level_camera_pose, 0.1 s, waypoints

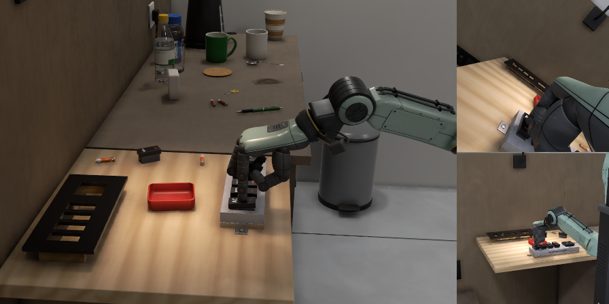R 43 560 1077, -28 96 1, -96 -28 7, 0, tips 27 53 97, 22 62 150, 7 52 90, -14 48 80. Base. Camera 625, 1 40 91, 100 -2 0
R511640519472596501404472507000t500500500i500500500m500500500r500500500 B500500500

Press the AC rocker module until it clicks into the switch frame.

R512645520475597501404474507000t500499500i501497499 B499500500
